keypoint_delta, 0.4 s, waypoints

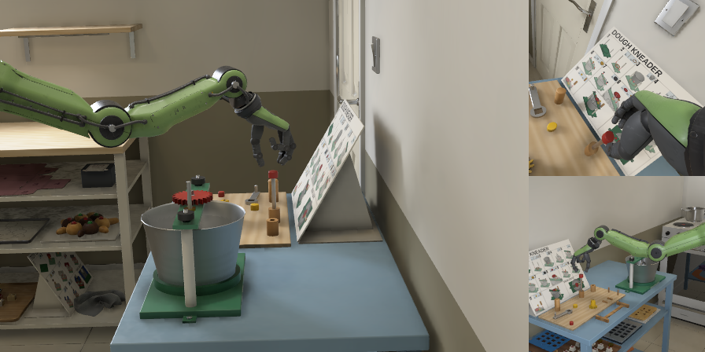R 4 406 1800, 0 100 0, 92 0 39, 36, tips 15 22 124, 24 72 125, 6 72 125, -10 40 66. Base. Camera 571, -1 24 97, 100 3 0

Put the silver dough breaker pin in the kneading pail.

R501507499505501502496501498t500501500i500500500m500500500r500500501 B500500500
